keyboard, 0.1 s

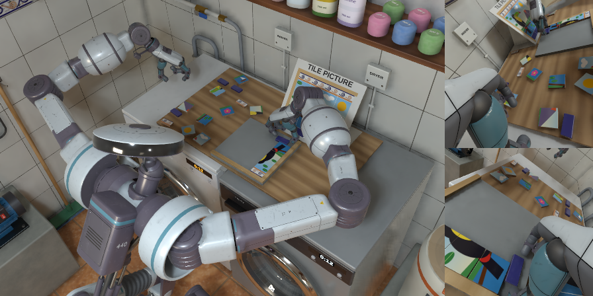R 140 1269 1229, 9 99 -9, -75 13 65, 40, tips 19 15 147, 23 96 142, 9 55 85. L -301 1170 1521, 0 100 1, -100 0 4, 37, tips 23 -18 142, 23 -98 144, 8 -54 93. Base. Camera 1314, -6 73 68, 100 8 0

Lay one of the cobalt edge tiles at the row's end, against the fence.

R> d5 s5 x2 thumb 1 1 -1 middle 0 0 2 L> x1
